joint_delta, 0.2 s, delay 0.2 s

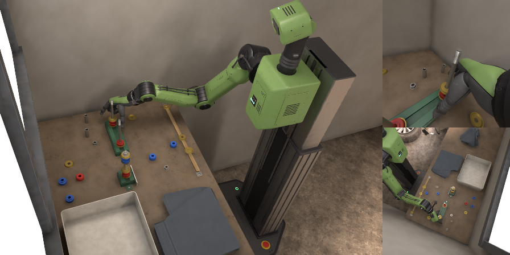R joints 18 21 99 -76 61, 602 -324 868, 34 19 -92, 60 -80 6, 70, tips 16 -11 123, 15 105 124, 6 44 74, -10 40 66. Torso joints 687. Base. Camera 811 847 2109, -31 -61 -73, -93 34 11

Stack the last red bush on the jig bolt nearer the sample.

R501508520479504494t499509501i500491502m500500500r500500500 B500500500
